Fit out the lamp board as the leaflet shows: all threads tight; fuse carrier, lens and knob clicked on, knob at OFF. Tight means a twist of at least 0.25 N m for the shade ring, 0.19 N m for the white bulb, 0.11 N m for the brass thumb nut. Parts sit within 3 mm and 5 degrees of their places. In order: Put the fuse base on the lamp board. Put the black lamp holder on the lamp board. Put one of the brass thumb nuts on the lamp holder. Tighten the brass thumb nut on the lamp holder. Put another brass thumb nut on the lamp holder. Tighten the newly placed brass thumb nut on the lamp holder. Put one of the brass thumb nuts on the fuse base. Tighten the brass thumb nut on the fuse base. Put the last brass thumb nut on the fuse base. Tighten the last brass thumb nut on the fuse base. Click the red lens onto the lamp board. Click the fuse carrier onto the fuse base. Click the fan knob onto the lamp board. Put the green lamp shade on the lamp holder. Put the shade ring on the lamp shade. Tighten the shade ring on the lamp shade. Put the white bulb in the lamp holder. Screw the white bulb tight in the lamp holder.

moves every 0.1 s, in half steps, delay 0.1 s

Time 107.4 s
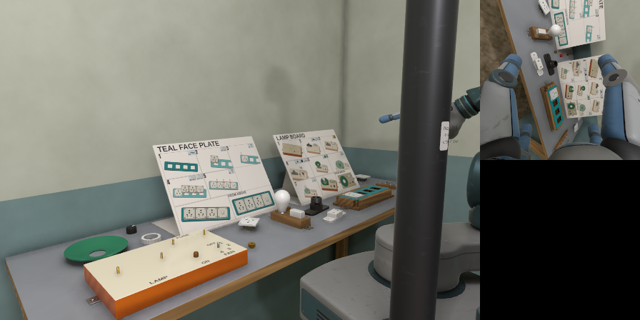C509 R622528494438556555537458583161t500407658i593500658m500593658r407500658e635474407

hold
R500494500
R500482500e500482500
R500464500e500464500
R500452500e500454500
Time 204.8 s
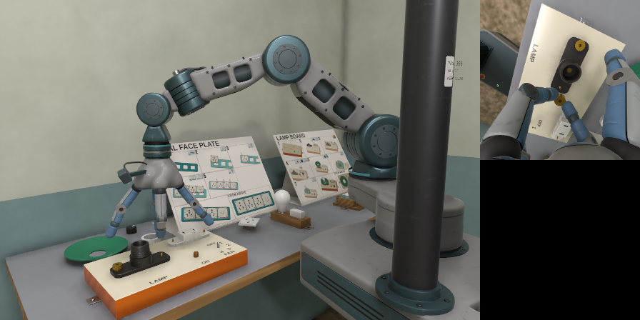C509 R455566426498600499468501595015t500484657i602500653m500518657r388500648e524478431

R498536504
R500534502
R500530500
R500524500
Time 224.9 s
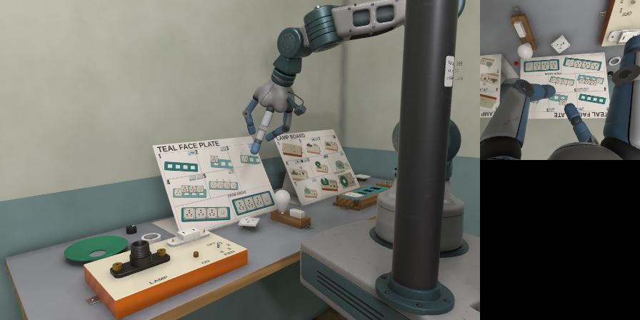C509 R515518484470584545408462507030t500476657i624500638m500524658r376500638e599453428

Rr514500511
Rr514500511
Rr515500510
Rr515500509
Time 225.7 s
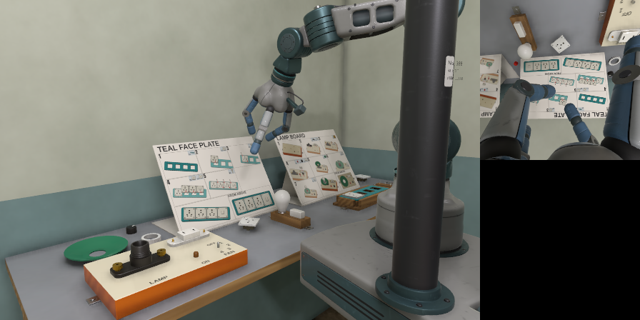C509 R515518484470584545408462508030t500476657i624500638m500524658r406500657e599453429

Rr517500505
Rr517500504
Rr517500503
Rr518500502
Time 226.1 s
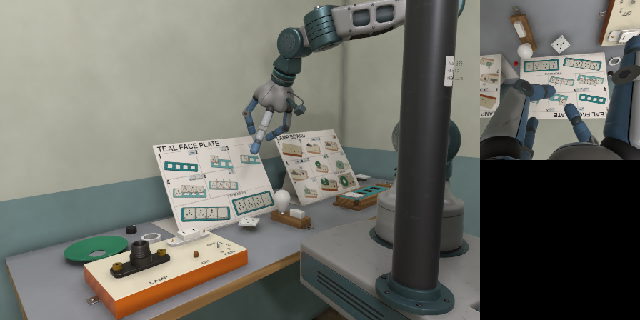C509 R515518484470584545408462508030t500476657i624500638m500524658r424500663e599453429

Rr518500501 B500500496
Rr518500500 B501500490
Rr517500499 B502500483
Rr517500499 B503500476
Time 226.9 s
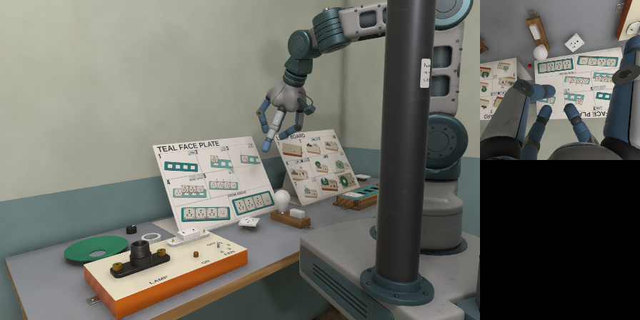C509 R527518493475584548409462518030t500476657i624500638m500524658r468500662e604453428

Rr516500494 B506500446
Rr516500494 B506500441
R502500502r515500493 B507500437
Rr515500492 B508499433
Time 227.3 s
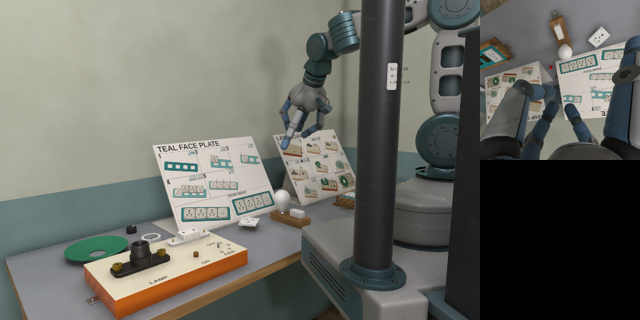C509 R546518504483584552413462533030t500476657i624500638m500524658r487500656e611453427

Rr514500491 B508499429
Rr514500491 B508499425
Rr513500490 B509499422
Rr512500489 B509499420
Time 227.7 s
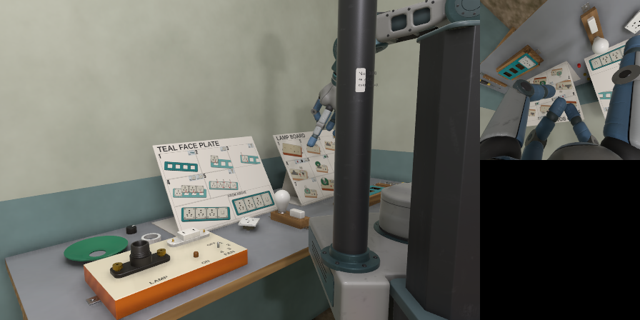C509 R570518512494584554421462549030t500476657i624500638m500524658r502500647e619453424

Rr512500489 B509499419
Rr511500488 B509499417
Rr509500489 B510499416
Rr506500491 B510499416
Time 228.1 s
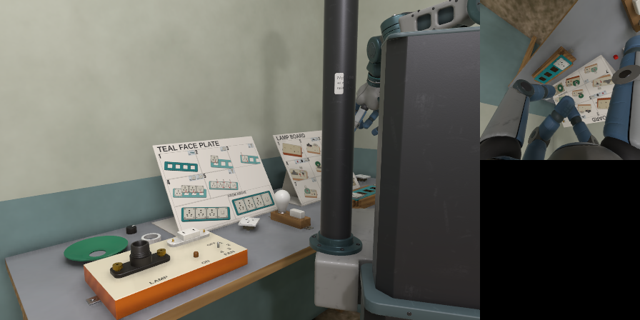C509 R607518516509584554438462569030t500476657i624500638m500524658r518500632e628453418

Rr504500493 B509499417
Rr503500494 B509499418
Rr502500494 B509499419
Rr501500494 B509499421
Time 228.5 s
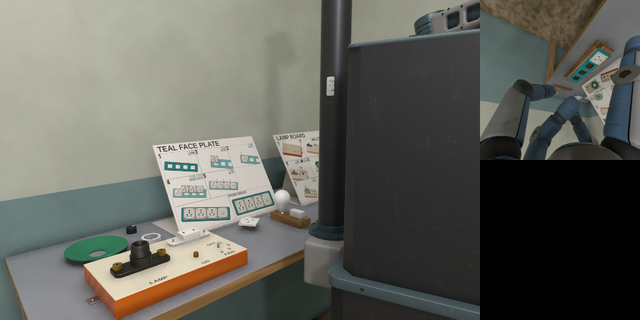C509 R639518510522584550457462582030t500476657i624500638m500524658r523500624e636453410

Rr501500495 B508499424
Rr501500495 B508499427
Rr501500495 B508499431
Rr500500495 B507499435
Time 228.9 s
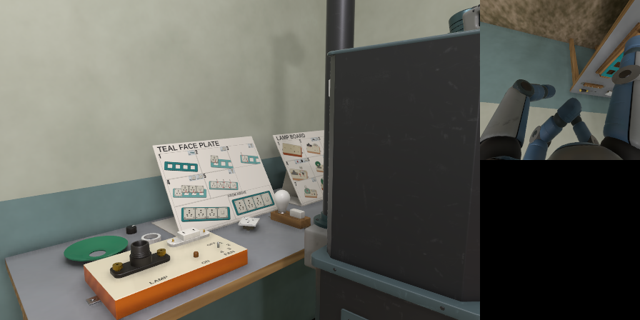C509 R667518498533584543478462590030t500476657i624500638m500524658r524500617e640453401

Rr500500495 B507499440
Rr500500495 B506499445
Rr500500494 B506499450
R498500500r500500494 B505499455
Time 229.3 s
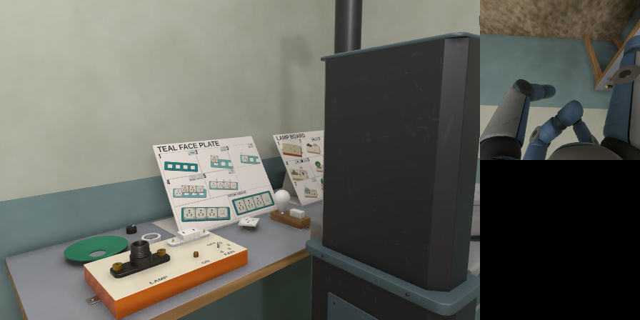C509 R686518484540584537494462593030t500476657i624500638m500524658r524500611e643453393

Rr500500494 B504499461
Rr500500494 B503499467
Rr500500494 B503500473
Rr499500494 B502500480
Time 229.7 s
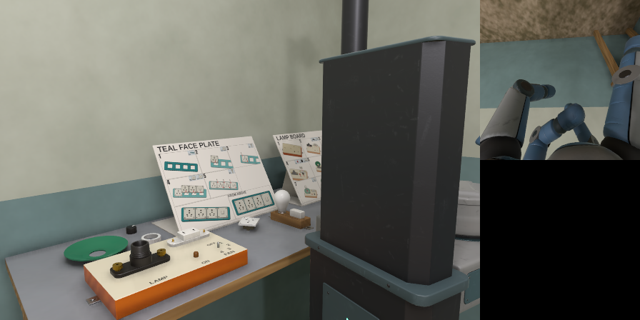C509 R697518473544584532505462593030t500476657i624500638m500524658r524500604e643453388

R500500502 B501500487
R498498502 B501500493
B501500500
B502500507
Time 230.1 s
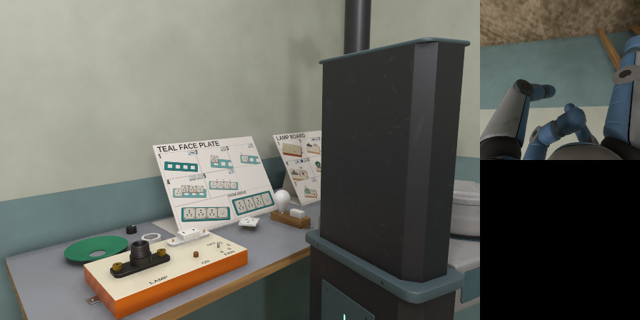C509 R700518470545584530508462592030t500476657i624500638m500524658r524500599e643453386

B503500514
B505500521
B506500528
R498502502 B508500534
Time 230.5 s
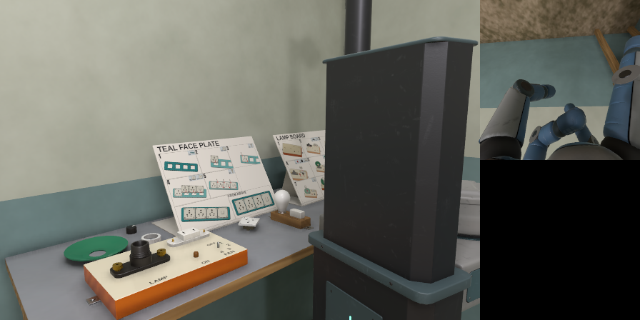C509 R698518475544584532505462593030t500476657i624500638m500524658r524500599e645453389

B510500540
B512500546
B513500551
B514500557
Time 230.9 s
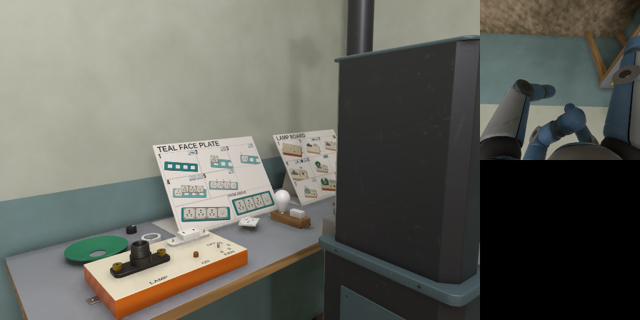C509 R692518491539584537492462592030t500476657i624500638m500524658r524500599e650453397

B515501562
B517501567
B518501571
R500500502 B518501575
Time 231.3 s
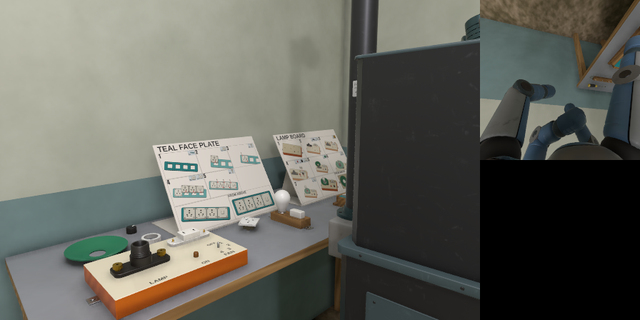C509 R679518511532584544476462589030t500476657i624500638m500524658r524500599e655453410

B519501579
R498498500 B520501581
B521502584
R498500500500498500500 B522502586
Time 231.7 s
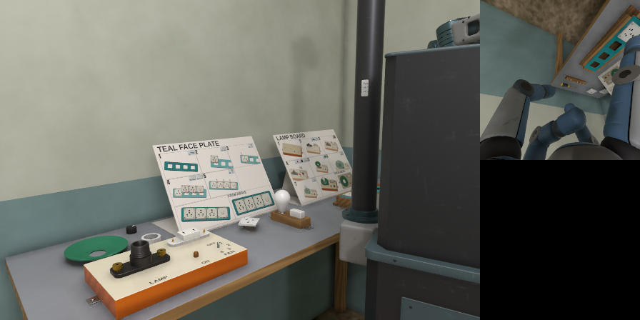C509 R661518529522584549458462583030t500476657i624500638m500524658r524500599e658453428

B522502586
B521502586
B521502587
B522502586
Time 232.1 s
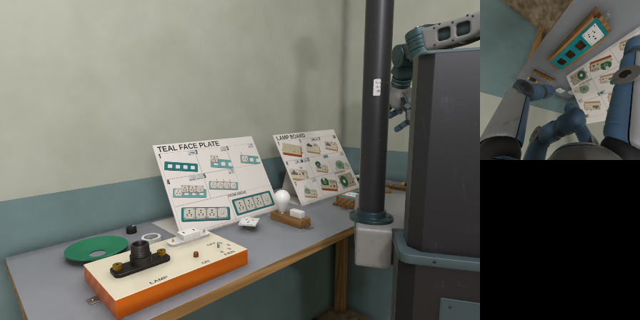C509 R630518549507584554436462567030t500476657i624500638m500524658r524500599e657453449

B522502585
B521502583
B520502580
B520502577
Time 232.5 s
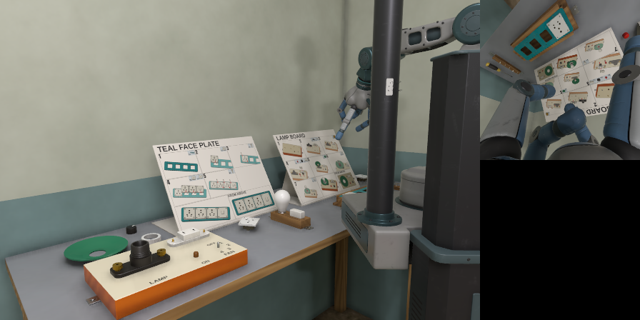C509 R603518558495584554422463551030t500476657i624500638m500524658r524500599e651453469

B519502574
B518502571
B517502566
R502500500 B516502561
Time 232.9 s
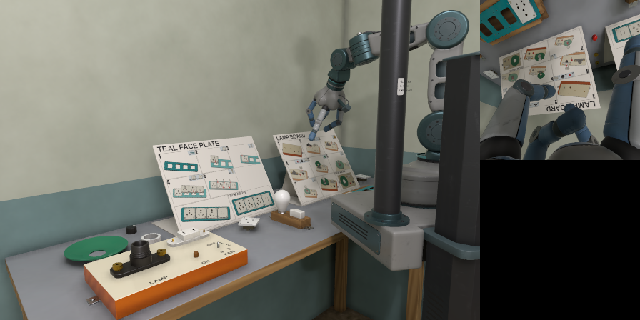C509 R574518560482584551413463531030t500476657i624500638m500524658r524500599e641453484

B515501556
B513501551
B512501546
B511501541
